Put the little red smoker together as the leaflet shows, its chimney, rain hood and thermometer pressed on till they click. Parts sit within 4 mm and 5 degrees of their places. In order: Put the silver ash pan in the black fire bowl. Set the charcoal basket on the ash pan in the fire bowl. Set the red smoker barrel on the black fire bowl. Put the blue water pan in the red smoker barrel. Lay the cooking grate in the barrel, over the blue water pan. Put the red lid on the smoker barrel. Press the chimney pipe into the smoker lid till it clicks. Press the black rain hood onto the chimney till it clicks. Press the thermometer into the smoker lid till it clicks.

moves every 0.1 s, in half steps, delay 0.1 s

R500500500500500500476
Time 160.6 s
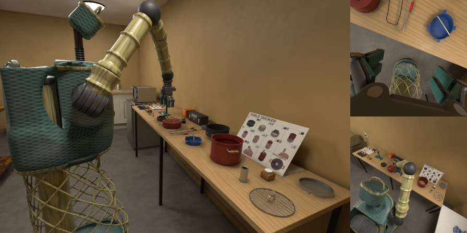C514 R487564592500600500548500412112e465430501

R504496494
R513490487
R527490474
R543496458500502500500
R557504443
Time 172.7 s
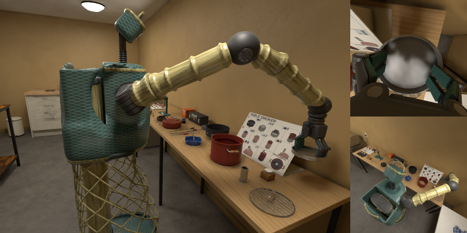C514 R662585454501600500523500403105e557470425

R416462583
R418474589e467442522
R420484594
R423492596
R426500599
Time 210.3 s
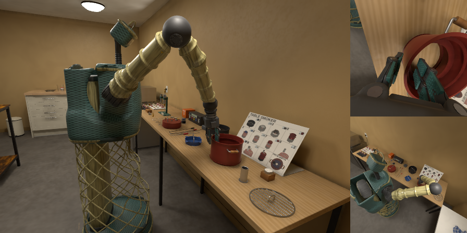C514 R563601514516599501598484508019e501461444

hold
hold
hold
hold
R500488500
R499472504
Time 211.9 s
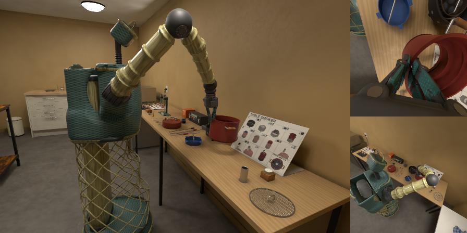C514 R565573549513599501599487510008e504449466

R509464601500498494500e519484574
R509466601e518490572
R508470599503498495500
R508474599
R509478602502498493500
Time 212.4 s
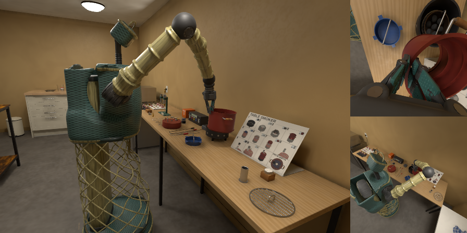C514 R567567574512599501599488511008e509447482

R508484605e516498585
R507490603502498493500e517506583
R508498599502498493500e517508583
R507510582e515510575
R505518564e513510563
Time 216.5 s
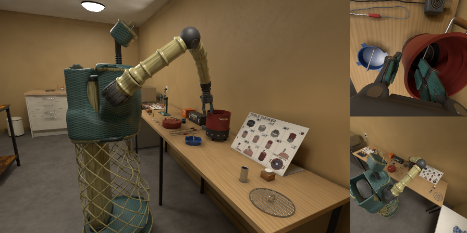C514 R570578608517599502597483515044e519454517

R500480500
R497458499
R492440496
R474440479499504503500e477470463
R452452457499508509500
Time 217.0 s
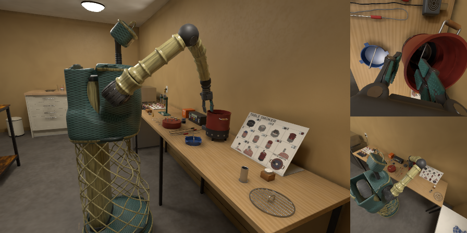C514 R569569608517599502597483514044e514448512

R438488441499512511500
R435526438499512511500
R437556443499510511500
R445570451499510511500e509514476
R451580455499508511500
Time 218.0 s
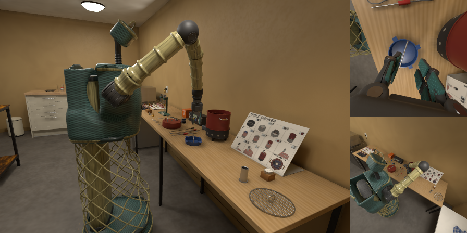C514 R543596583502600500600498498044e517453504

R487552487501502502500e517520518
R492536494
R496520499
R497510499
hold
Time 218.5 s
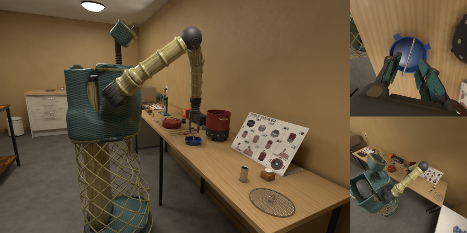C514 R540607581501600500600499497044e520456508

R500502500
hold
hold
R498506501
R498516501
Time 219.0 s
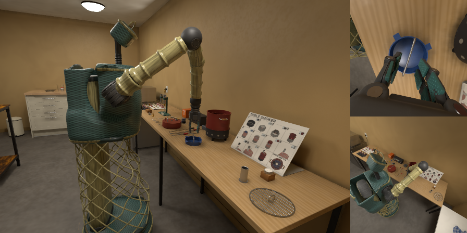C514 R540608581501600500600499497044e520456508

R499524503
R501530502
R500530500
R500528500
R500520500
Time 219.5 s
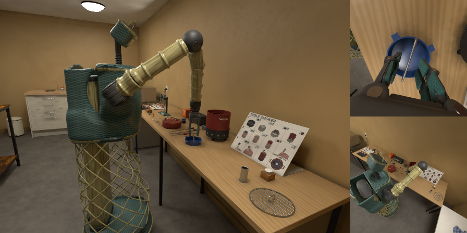C514 R540614581501600500600499497044e523459513

R500516500
hold
R498504501
hold
hold
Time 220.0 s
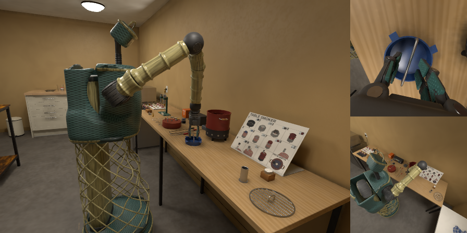C514 R540618581501600500600499497044e524461515

hold
R500500500500500500460
R500500500500500500460
R500500500500500500460
R500498500500500500476
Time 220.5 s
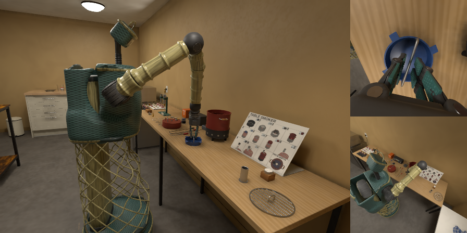C514 R540618581501600500600499497005e524461515

hold
hold
R501492502e502502489
R499480503e497494484
R498460501
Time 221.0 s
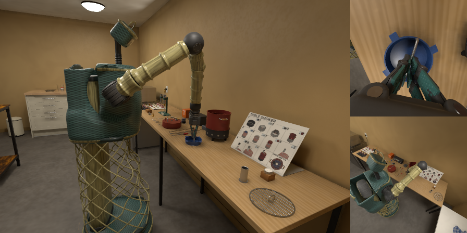C514 R540617581501600500600499497005e524461513

R498440501
R500418500
R503402501e467460446
R505394503e465462440
R506394504e463464445
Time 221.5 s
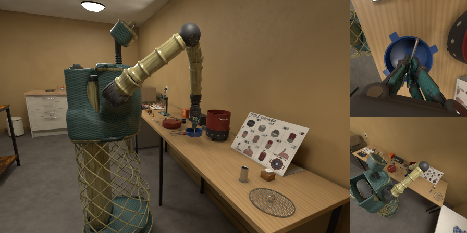C514 R541594581501600500600499497005e516450501

R509394508500498500500e463466453
R514394510e465470459
R523396513500498500500e470476468
R532400519500498500500e478482478
R542408526500496500500
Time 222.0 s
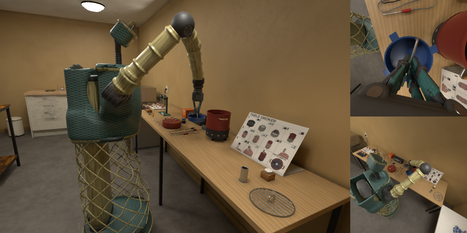C514 R546566584501600500600499499005e507443491

R556420534500494500500
R569436542500494500500
R582456548500492500500e529524537
R589476552500492500500e541536545
R594492553499492498500e544542555
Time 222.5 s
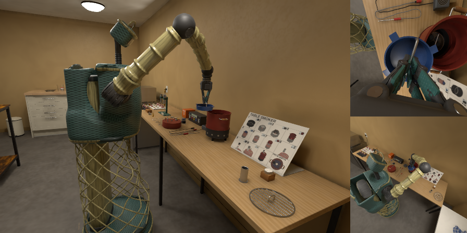C514 R565551595500600500600500505005e512447498

R593502555501492497500
R591508556501492497500
R584514550501492497500
R571518542499494498500
R553518531501496497500e527540537
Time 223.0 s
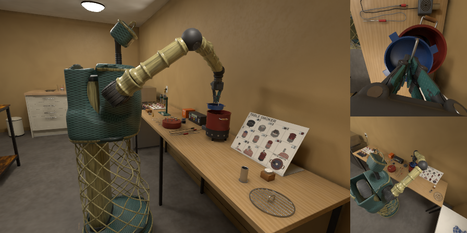C514 R587554608500600500599500512005e523459514

R534516520
R518514511501498497500
R508510506
R503506503
hold
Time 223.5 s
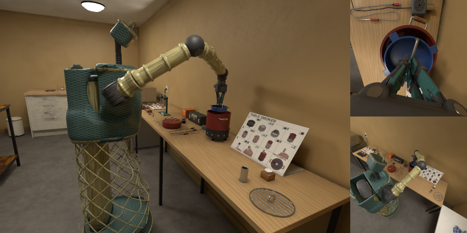C514 R593557612501600500599499514005e526464518

hold
R498500501
hold
hold
R500498500
hold
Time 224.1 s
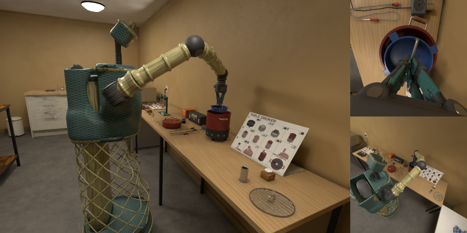C514 R593558612501600500599499514005e526464518

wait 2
R500506500
R501518497
R499532498
R500542500
R500548500
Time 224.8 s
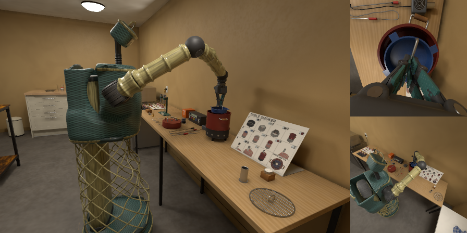C514 R593563612501600500599499514005e527467519

R500550500e516526503
R498552501
R497552499
R500546500
R498540501
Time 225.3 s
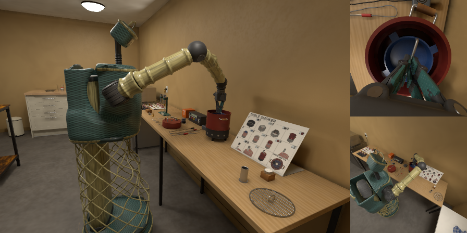C514 R593576611501600500599499514005e530472520

R498532501
R499526498
R500516500
R500510500
R500504500
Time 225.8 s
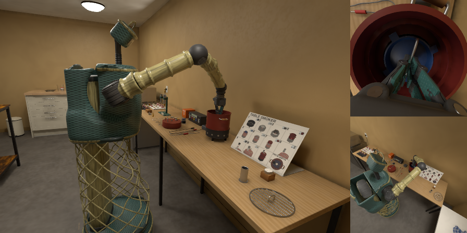C514 R593585611501600500599499514005e532475521

R498502501
hold
hold
hold
R500502500500500500538
hold
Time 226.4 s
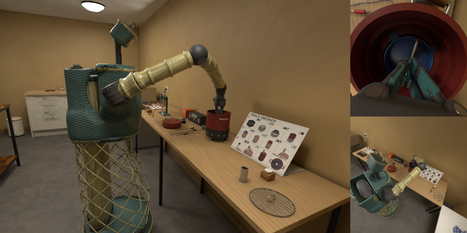C514 R593585611501600500599499514006e532476521

hold
hold
hold
hold
R500492500
R501478502e498494494
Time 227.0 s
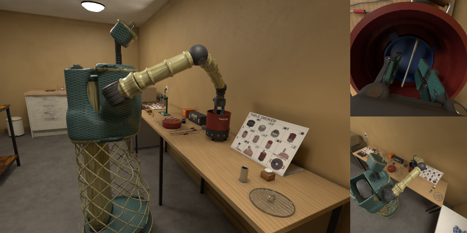C514 R593585611501600500599499514044e532475521

R499456503e493484492
R498436501e488474489
R501426483500502500500
R504426454500508500500
R506444424500514500500
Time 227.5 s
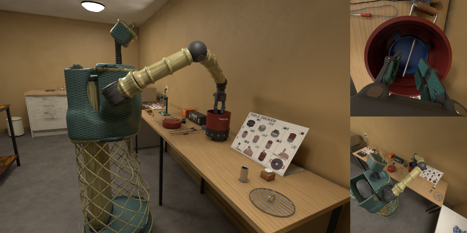C514 R593571609501600500599499512044e528468516

R509472402500518500500e483472425
R510496391499520503500e486484420
R509506389499522503500e486488420
R509510389500522500500e483490424
R507512390500520500500e483494425
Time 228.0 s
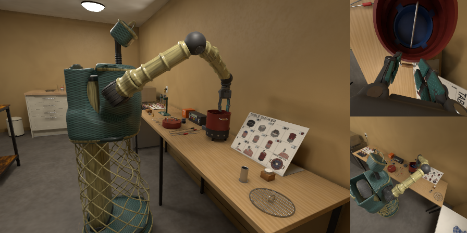C514 R596566582501600500600499494044e524462495

R509516389498520501500e482496428
R511518389498520501500e483498432
R510520391498520501500e481502432
R508520392500522500500
R510520391500522500500
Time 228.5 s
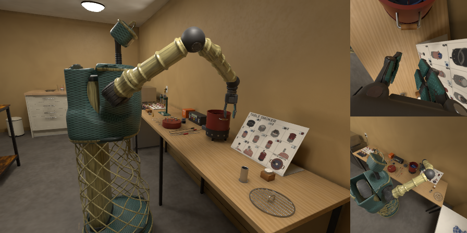C514 R599571552501600500597499476044e519462476

R510522391500520500500
R508526392498520501500e483512438
R508526392498520501500
R510526391500520500500
R510526393500520500500
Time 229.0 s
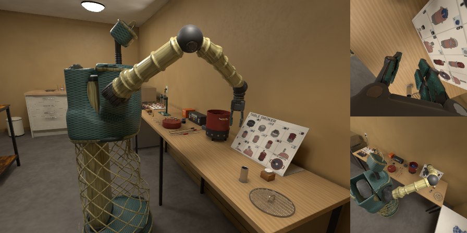C514 R601578523501600500590500457044e514465459

R509526394498520501500e482520447
R509526394498520501500e482524447
R508528392500520500500e483522451
R510530393500520500500e485522455
R509530394498520501500e485524456
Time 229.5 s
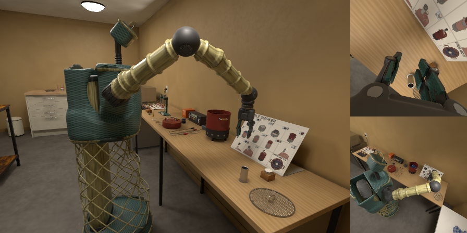C514 R604586493500600501581500441044e509471445

R509532396498520501500e486528458
R509532396497520499500e487528460
R509534394499520498500
R509534394500520500500
R509534396500520500500
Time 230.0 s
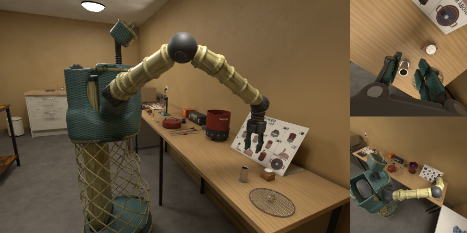C514 R607595465500600501568500427044e506479434

R510536398497520499500e494536468
R508538398497520499500
R507540396500520500500
R510542398500520500500
R507542409497518499500
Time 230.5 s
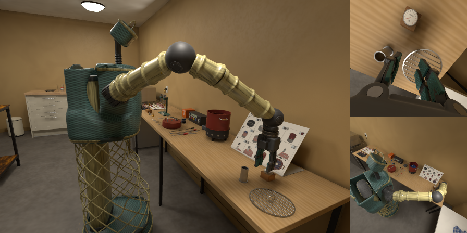C514 R610605436500600501554501416044e505490427

R505536427497514499500e503540484
R505528446499510498500
R503522465500506500500
R502516482498504501500
R500508494
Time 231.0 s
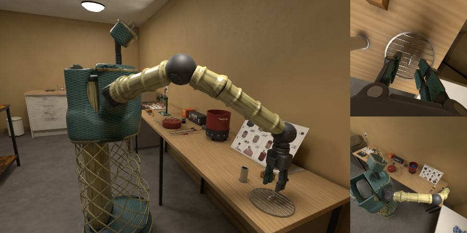C514 R611614420500600501545501411044e507498425

R498502501
hold
hold
hold
R497506499499504498500
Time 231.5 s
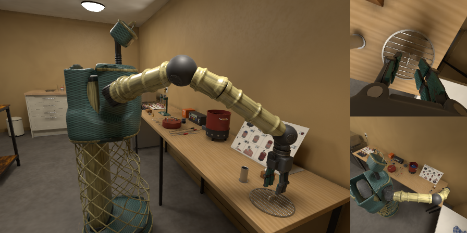C514 R611615419500600500544500410044e507498425

R495512497499506498500
R495516497
R498516501
R499522503
R499526503
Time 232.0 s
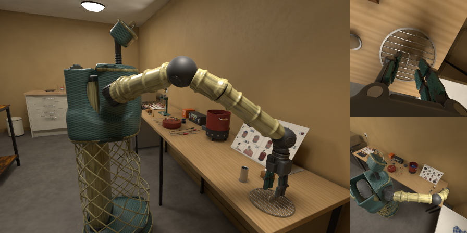C514 R611619419500600500542500409044e507500425

R499528503
R499526503
R499520503
R500512500
R500506500
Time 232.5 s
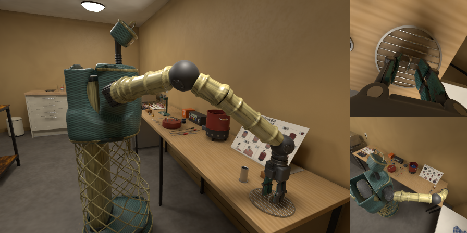C514 R611626419500600500542500409044e509503425

hold
R501500502
hold
hold
R498498501
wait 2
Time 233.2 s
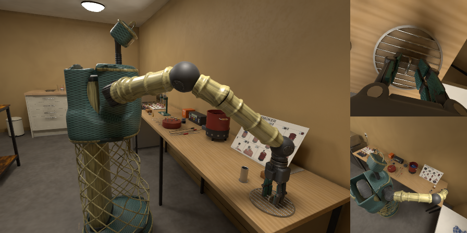C514 R611627419500600500542500409044e509504425

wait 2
R498496501
hold
R499498503
hold
R499500503500500500460
R498498501500500500460
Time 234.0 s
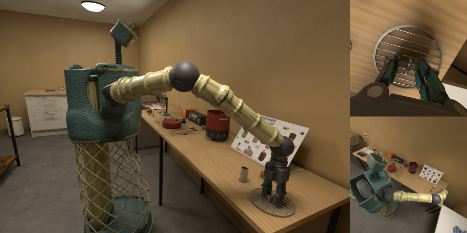C514 R611627419500600500542500409044e509504425

R498498501500500500460
hold
hold
R501498502
R501490502
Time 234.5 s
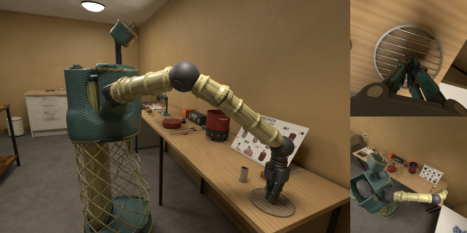C514 R610627419500600500542500409005e509504425

R501476502
R499454504e487480492
R498432511500498500500
R496416525500494500500
R496406544500492500500
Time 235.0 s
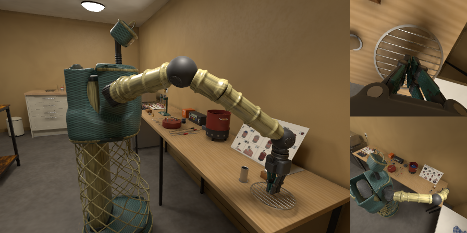C514 R610614421501600500544499410005e505496424

R495406565500488500500
R491414581498486501500e485444513
R491424592499484503500
R490436596501482502500
R492444602503480501500
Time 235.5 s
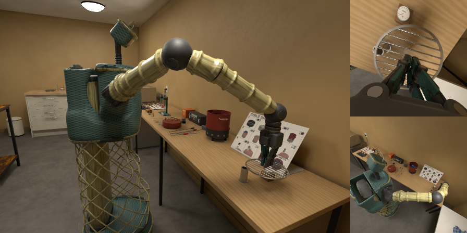C514 R608593442501600499555499417005e501481428

R491448604501480502500e500462525
R490450607500480500500
R488456609500480500500
R490460609500480500500
R490462609501480502500e512474536
